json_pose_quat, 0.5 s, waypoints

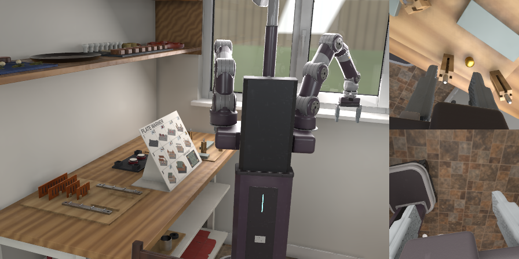R 304 -452 235, 0 0 -100, 0 -100 0, 94. L 375 228 130, 0 1 -100, 99 12 0, 42. Base. Camera -1830 148 717, 96 9 -26, 10 -99 2
{"right": {"position": [0.304, -0.452, 0.235], "rotation": [0.000, -1.000, 0.000, 0.001], "gripper": 0.094}, "left": {"position": [0.375, 0.228, 0.130], "rotation": [0.005, -0.661, -0.750, -0.005], "gripper": 0.042}, "base": [0.000, 0.000, 0.000]}

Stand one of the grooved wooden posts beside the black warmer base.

{"right": {"position": [0.303, -0.451, 0.236]}, "left": {"position": [0.371, 0.203, 0.122], "rotation": [0.003, -0.663, -0.748, -0.001]}}
